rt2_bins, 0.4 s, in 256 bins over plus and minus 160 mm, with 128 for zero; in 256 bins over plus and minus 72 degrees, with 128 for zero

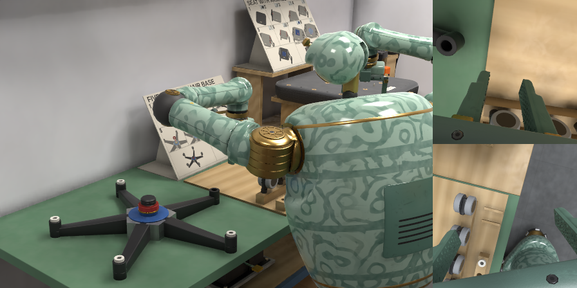R 477 -330 274, 18 -15 -97, -64 -77 0, 110. L 523 107 120, 0 1 -100, 35 -94 -1, 36. Base. Camera -994 944 758, 84 -43 -32, -45 -89 0

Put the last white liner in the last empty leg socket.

0 128 128 128 128 128 128 0 108 46 128 128 128 99 172 128 128 128
